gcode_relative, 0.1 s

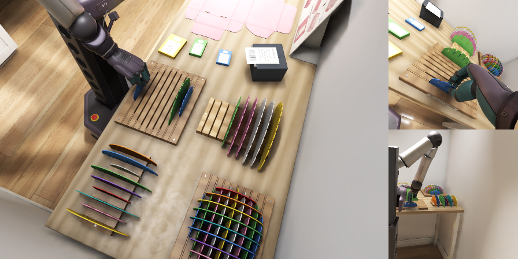R 344 -122 63, 9 3 -100, 97 23 9, 0, tips 15 39 124, 24 54 125, 6 54 125, -10 43 56, -22 42 51. Base. Camera 778 -460 754, -23 38 -90, 82 57 3

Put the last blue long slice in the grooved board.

G91 G1 X0.0 Y0.0 Z0.0 A0.0 B0.0 C0.0 S4.7
